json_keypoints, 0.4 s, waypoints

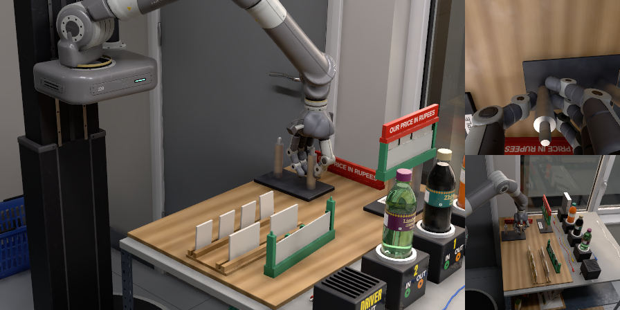R 511 413 83, 0 0 -100, -100 7 0, 19, tips 0 -20 175, 30 13 176, 0 23 178, -30 14 176. Base. Camera 1774 -1084 865, -68 64 -36, 68 73 1
{"arm": {"points": [511.2, 412.3, 203.3, 530.9, 411.2, 83.3, 491.7, 413.8, 83.3], "thumb": [0.0, -19.7, 174.9], "index": [30.3, 12.9, 175.8], "middle": [0.0, 22.9, 177.9], "ring": [-30.3, 13.8, 175.8]}, "base": [0.0, 0.0, 0.000]}

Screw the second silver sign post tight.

{"arm": {"points": [508.8, 412.6, 201.1, 516.4, 403.2, 81.1, 501.5, 422.4, 81.1], "thumb": [0.0, -7.3, 170.2], "index": [30.3, 13.1, 175.8], "middle": [0.0, 11.3, 174.9], "ring": [-30.3, 13.2, 175.8]}}
